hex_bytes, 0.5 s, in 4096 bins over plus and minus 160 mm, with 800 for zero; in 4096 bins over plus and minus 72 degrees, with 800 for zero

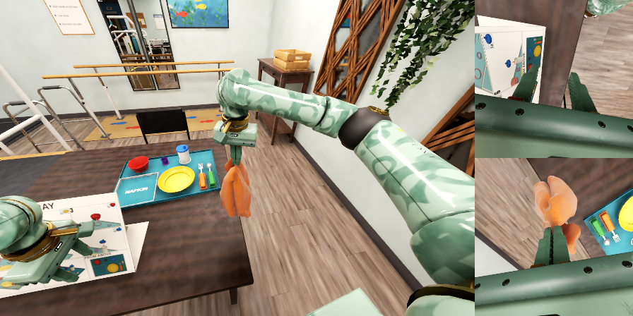R -3 322 372, 0 100 0, -98 0 17, 2. L -399 462 132, 0 100 0, 10 0 -100, 46. Base. Head -18 40. Camera 677, 0 64 77, 100 0 0

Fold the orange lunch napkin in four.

D6F9E084D80B80670FF58800800800800800800948800800800800800
